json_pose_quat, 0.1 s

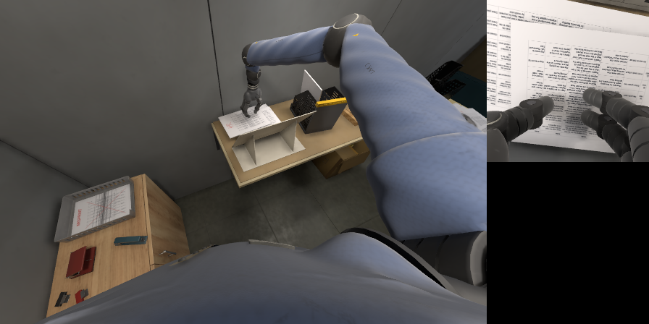R 985 -141 1021, 3 -1 -100, -40 91 -2, 35, tips 0 -30 177, 15 28 178, -15 28 178. Base. Head -5 56. Camera 131 -14 1729, 55 -5 -83, -9 -100 0
{"arm": {"position": [0.985, -0.141, 1.021], "rotation": [0.013, -0.206, 0.978, -0.006], "gripper": 0.035, "thumb": [0.000, -0.030, 0.177], "index": [0.015, 0.028, 0.178], "middle": [-0.015, 0.028, 0.178]}, "base": [0.000, 0.000, 0.000], "head": [-0.088, 0.979]}

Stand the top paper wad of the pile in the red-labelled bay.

{"arm": {"position": [0.966, -0.083, 1.026], "rotation": [0.040, -0.247, 0.965, -0.077], "gripper": 0.036, "thumb": [0.000, -0.029, 0.176], "index": [0.015, 0.029, 0.178]}}
